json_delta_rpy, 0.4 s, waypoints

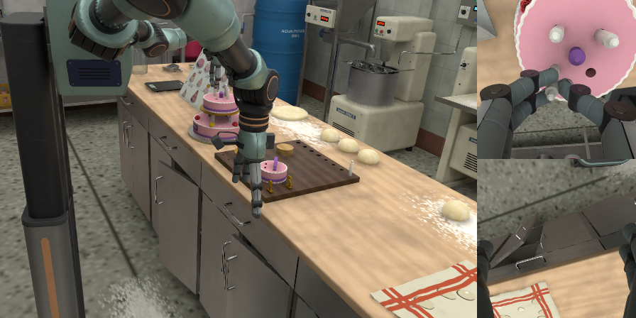R 359 -359 267, 0 0 -100, 0 100 0, 126, tips 0 -75 146, 12 74 147, -12 74 147. L 467 670 217, -2 7 -100, 2 -100 -7, 0, tips 0 9 145, 12 -6 146, -12 -9 146. Base. Camera 132 -1173 727, 22 88 -41, 98 -21 6

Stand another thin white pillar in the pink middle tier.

{"right": {"position": {"x": 0.2, "y": 0.2, "z": 0.1}}, "left": {"position": {"x": 0.8, "y": 0.0, "z": -14.2}, "rotation": {"roll": -0.1, "pitch": 0.0, "yaw": 0.0}, "thumb": {"thumb_x": 0.0, "thumb_y": -8.2, "thumb_z": -3.4}, "index": {"index_x": 0.0, "index_y": 6.0, "index_z": -2.9}, "middle": {"middle_x": 0.0, "middle_y": 6.8, "middle_z": -2.7}}, "base": {"forward": 0.1, "left": 0.0, "turn_left": 0.0}}
